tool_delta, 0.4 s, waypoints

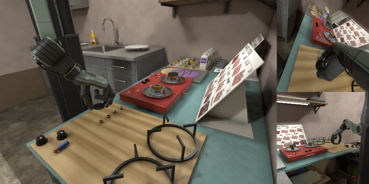R -178 295 518, -1 100 0, 89 1 46, 40, tips 19 26 148, 31 86 150, 8 84 149, -13 52 67. Base. Camera 373, -2 43 90, 100 4 0

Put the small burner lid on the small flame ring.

R503643467500500472485t501514497i499491498m500494498r500500500 B500500500
